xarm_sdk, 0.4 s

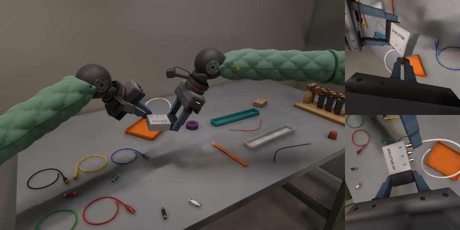R 696 -64 960, 16 47 -87, 99 -11 13, 54. L 748 10 980, 27 -69 -67, 15 72 -68, 10. Camera 84 183 1305, 83 -33 -44, -37 -93 0
right.set_servo_cartesian([696.1, -63.5, 959.9, 171.6, -28.6, 87.9])
right.set_gripper_position(417)
left.set_servo_cartesian([748.3, 10.3, 979.7, -134.5, 17.4, -175.0])
left.set_gripper_position(76)

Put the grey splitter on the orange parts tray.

right.set_servo_cartesian([699.6, -64.0, 961.8, 171.5, -28.8, 86.5])
right.set_gripper_position(337)
left.set_servo_cartesian([742.5, 9.4, 978.8, -134.6, 16.9, -175.5])
left.set_gripper_position(0)
